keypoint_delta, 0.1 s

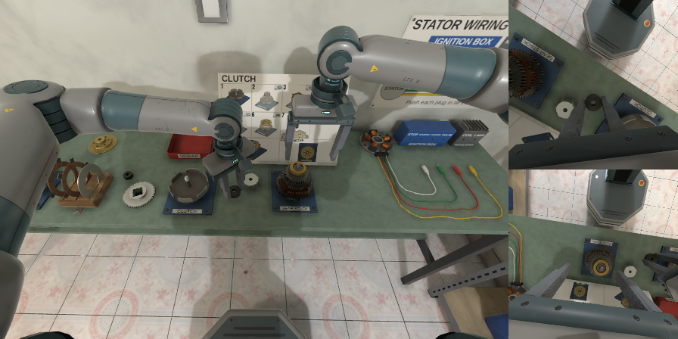R 151 425 406, 1 100 0, -100 1 2, 110. L -61 545 374, 0 100 0, -77 0 -63, 38. Base. Head 0 50. Camera 1363, 0 77 64, 100 0 0

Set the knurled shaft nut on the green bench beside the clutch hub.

R476546503498501500498499500 L498531500529500524470500476 B500500500 E500499
